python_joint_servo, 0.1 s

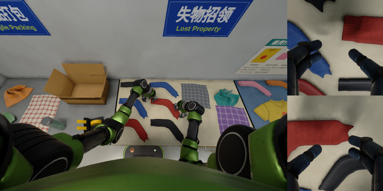R joints 20 -15 106 33 -67 121, 408 -279 874, 0 0 -100, -85 -53 0, 45, tips 0 -32 145, 12 30 147, -12 30 147. L joints -24 16 72 38 -76 103, 513 -47 877, 0 1 -100, -9 -100 -1, 45, tips 0 32 146, 12 -30 147, -12 -30 147. Torso joints 760. Base. Head 0 62. Camera 97 -1 1747, 47 0 -88, 0 -100 0
right.servo_j([0.344, -0.261, 1.848, 0.581, -1.174, 2.119])
right.gripper.move(0.045)
right.move_thumb(0.000, -0.032, 0.145)
right.move_index(0.012, 0.030, 0.147)
right.move_middle(-0.012, 0.030, 0.147)
left.servo_j([-0.425, 0.282, 1.250, 0.670, -1.332, 1.805])
left.gripper.move(0.045)
left.move_thumb(0.000, 0.032, 0.146)
left.move_index(0.012, -0.030, 0.147)
left.move_middle(-0.012, -0.030, 0.147)
torso.move(0.760)
base.move(0.000, 0.000, 0.000)
head.move(0.000, 1.084)

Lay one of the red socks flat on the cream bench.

right.servo_j([0.353, -0.260, 1.821, 0.587, -1.154, 2.105])
right.move_thumb(0.000, -0.031, 0.145)
left.servo_j([-0.487, 0.383, 1.071, 0.680, -1.229, 1.801])
left.move_index(0.012, -0.031, 0.147)
left.move_middle(-0.012, -0.031, 0.147)
head.move(0.003, 1.083)
